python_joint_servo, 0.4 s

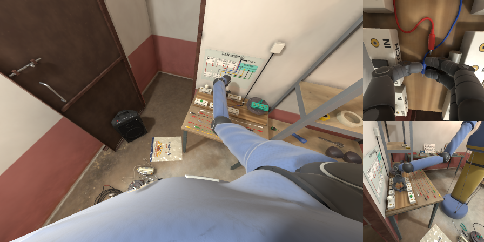R joints 39 3 16 51 43 -82 149, 943 -438 803, 8 3 -100, -89 45 -6, 4, tips 0 -13 159, 15 12 161, -15 14 160. Torso joints 934. Base. Camera 128 -11 1735, 53 -4 -85, -8 -100 0
arm.servo_j([0.683, 0.044, 0.278, 0.882, 0.752, -1.437, 2.608])
arm.gripper.move(0.004)
arm.move_thumb(0.000, -0.013, 0.159)
arm.move_index(0.015, 0.012, 0.161)
arm.move_middle(-0.015, 0.014, 0.160)
torso.move(0.934)
base.move(0.000, 0.000, 0.000)

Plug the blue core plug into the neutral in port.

arm.servo_j([0.684, 0.044, 0.278, 0.879, 0.751, -1.438, 2.609])
arm.gripper.move(0.000)
arm.move_thumb(0.000, -0.007, 0.155)
arm.move_index(0.015, 0.008, 0.157)
arm.move_middle(-0.015, 0.007, 0.157)
